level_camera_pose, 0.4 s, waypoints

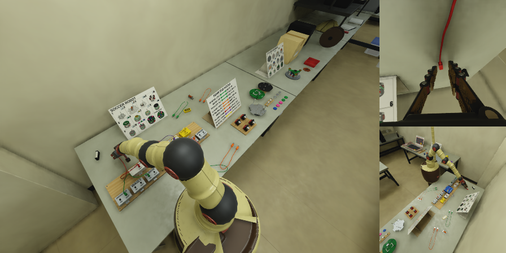R -560 1032 514, -57 79 23, -56 -18 -81, 31. Base. Camera 1083, 0 80 61, 100 -1 0
R360758379443579523444482419031 B500500500

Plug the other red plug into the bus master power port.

R355765383443580521446483418031
